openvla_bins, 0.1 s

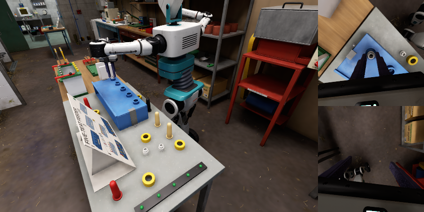R 176 -697 1624, 4 82 58, 96 -20 21, 128. L -375 -243 1250, 5 82 57, 99 2 -11, 31. Base. Camera 643, -4 -82 -57

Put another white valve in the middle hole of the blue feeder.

128 128 128 128 128 128 255 124 132 116 132 108 116 83 128 128 128
